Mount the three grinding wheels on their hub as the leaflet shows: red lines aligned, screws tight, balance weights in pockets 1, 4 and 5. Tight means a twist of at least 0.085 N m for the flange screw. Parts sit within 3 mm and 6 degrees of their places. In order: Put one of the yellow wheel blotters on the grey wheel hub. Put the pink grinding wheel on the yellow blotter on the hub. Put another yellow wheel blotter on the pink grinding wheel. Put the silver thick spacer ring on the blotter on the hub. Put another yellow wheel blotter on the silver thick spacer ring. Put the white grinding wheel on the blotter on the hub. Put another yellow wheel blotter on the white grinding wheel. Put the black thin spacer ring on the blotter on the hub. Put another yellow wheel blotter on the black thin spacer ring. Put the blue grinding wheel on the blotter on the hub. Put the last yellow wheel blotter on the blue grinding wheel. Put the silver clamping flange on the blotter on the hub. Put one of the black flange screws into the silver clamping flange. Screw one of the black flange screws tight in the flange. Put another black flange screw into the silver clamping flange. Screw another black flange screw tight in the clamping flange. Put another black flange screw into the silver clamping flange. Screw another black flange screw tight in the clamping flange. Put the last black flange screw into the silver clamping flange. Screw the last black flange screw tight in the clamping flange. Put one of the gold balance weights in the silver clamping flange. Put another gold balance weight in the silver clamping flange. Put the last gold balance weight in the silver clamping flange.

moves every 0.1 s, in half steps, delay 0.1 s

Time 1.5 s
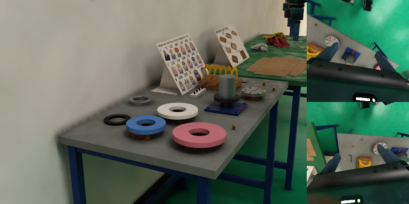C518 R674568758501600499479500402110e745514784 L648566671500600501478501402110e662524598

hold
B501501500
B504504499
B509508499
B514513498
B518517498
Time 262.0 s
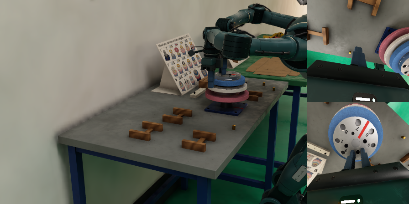C518 R576608687500600500527500404018e625547745 L556610644500600500549500587000e564554569

hold
R500500500500500500483
hold
hold
hold
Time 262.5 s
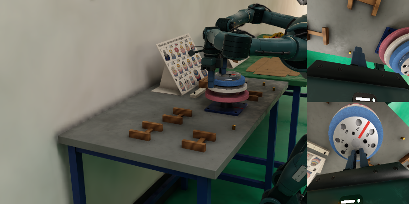C518 R576608687500600500528500404010e625547745 L556610644500600500549500587000e564554569

hold
hold
R500500500500512500500
R500500500500534500500
R500500500500562500500
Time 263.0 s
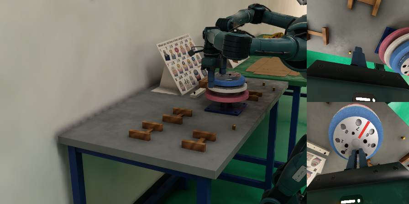C518 R576608687500600500525500403009e625547745 L556610644500600500549500587000e564554569

R500500500500590500500
R500500500500606500500
R500500500498612500500
R500500500498612500500
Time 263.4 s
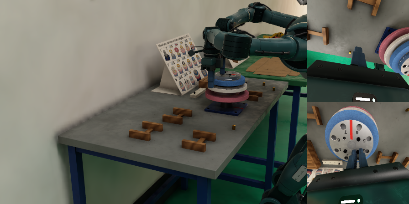C518 R576608687500600500468500405009e625545744 L556610644500600500549500587000e564554569

R500500498498612500500e503480494
R500500498500612500500
R500498498500612500500
R500498498500612500500
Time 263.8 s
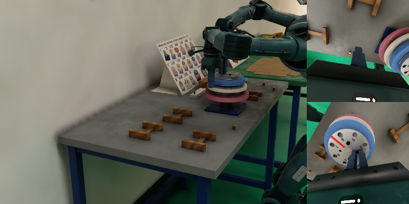C518 R576608687500600500409500459009e625541743 L556610644500600500549500587000e564553569

R500498498498612502500e505476493
R500498498498614502500
R500498498498614502500
R498498498500612500500
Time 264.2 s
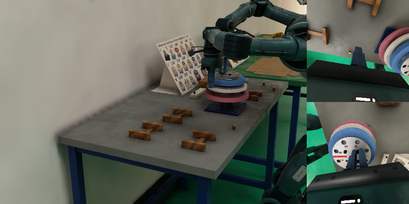C518 R576608687500600500407500538009e626537742 L556610644500600500549500587000e564553569

R498498498500612500500e504472484
R498498498498612500500
R498498498498612502500
R498498498500612502500
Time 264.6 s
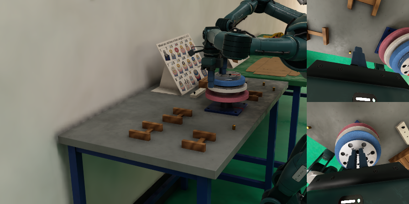C518 R576608687500600500463500593009e627532739 L556610644500600500549500587000e564553569

R498498498500612502500
R498498498498612500500e507468477
R498498498498612500500
R498498498500612500500
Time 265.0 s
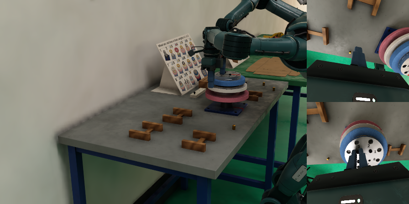C518 R576608687500600500542500591009e628526735 L556610644500600500549500587000e564553569

R498498498500614502500
R498496498500612502500
R498496498498612500500
R498496498498600500500
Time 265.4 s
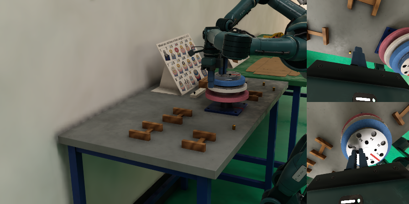C518 R576608687500600500595500531009e629520729 L556610644500600500549500587000e564553569

R498496498500578502500
R498496498500550502500
R498496498500524500500
hold
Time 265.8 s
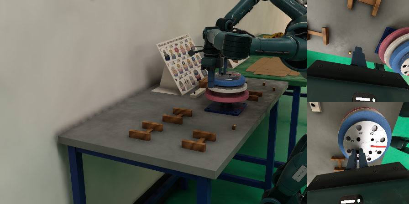C518 R576608687500600501597500474009e631516724 L556610644500600500549500587000e564553569

hold
R500496498498476502510
R500496498500448502509
R500500500500420500500
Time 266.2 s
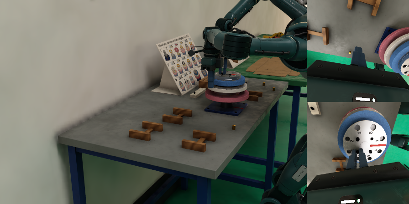C518 R576608687500600500597500476013e631516725 L556610644500600500549500587000e564553569

R500502500502400498500
R500500502502390500500
R500500502502386500500
R502500502500386500500
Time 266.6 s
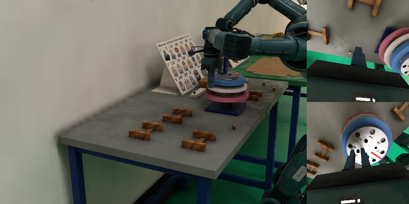C518 R576608687500600500591500541018e629521731 L556610644500600500549500587000e564553569

R500502500500388500500e495526522
R500502500502388500500
R500500500502388500500
R500500500502388500500
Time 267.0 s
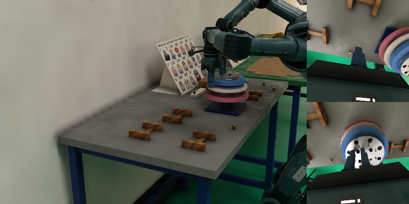C518 R576608687500600500532500595018e628527736 L556610644500600500549500587000e564554569

R500500500500386500500
R500500500500386498500
R500500500502388500500
R500502500502388500500e497518510
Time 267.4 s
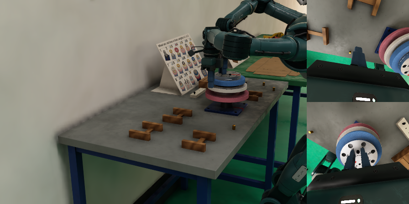C518 R576608687500600500452500588018e627533740 L556610644500600500549500587000e564554569

R500500500502386500500
R500500500500386500500
R500502500500388498500
R500500502502388500500
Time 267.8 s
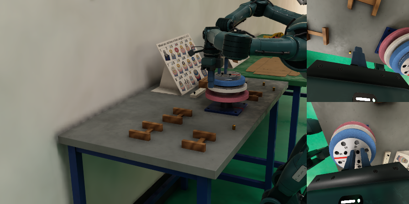C518 R576608687500600500403500525018e626538742 L556610644500600500549500587000e564553569

R500500500502386500500e497516506
R500500500500388500500
R500500500500388500500
R500500500502388500500
